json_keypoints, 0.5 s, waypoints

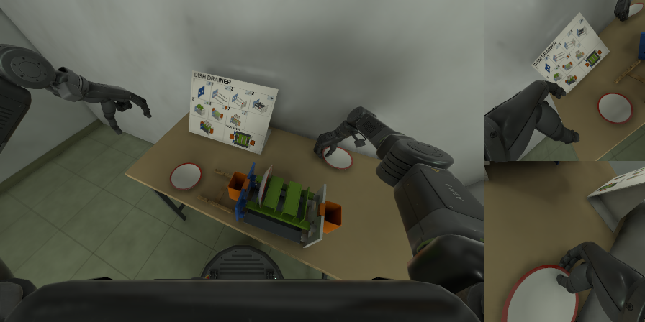R 565 -396 17, -4 -25 -97, 17 95 -26, 8, tips 15 35 124, 24 58 125, 6 58 125, -10 40 64, -21 39 58. L 482 343 292, 0 0 -100, -82 57 0, 84, tips 15 3 125, 23 -96 126, 7 -96 125, -10 -40 66, -21 -39 60. Base. Head 0 52. Camera 82 1 627, 59 0 -81, 0 -100 0
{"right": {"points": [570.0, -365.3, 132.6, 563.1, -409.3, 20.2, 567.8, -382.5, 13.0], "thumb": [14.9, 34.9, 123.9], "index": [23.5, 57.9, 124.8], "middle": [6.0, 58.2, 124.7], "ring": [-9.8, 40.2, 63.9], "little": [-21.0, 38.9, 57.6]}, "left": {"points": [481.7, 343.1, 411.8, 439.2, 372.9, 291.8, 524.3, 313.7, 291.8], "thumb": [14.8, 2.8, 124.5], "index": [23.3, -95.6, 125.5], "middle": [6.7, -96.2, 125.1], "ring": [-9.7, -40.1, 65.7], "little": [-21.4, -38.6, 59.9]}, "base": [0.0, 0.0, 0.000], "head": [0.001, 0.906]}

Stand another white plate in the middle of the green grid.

{"right": {"points": [573.8, -360.5, 162.8, 564.7, -406.1, 51.7, 568.6, -387.5, 45.5], "thumb": [17.0, 49.4, 119.1], "index": [22.7, 50.0, 122.1], "middle": [6.0, 51.2, 121.7], "ring": [-9.7, 40.0, 58.2], "little": [-20.5, 39.0, 53.1]}, "left": {"points": [482.0, 342.5, 411.9, 439.5, 372.3, 291.9, 524.6, 313.0, 291.8], "thumb": [14.8, 2.7, 124.6], "index": [23.3, -95.8, 125.5], "ring": [-9.7, -39.8, 64.9], "little": [-20.8, -38.7, 59.8]}, "base": [-0.1, -0.1, 0.000], "head": [-0.001, 0.904]}
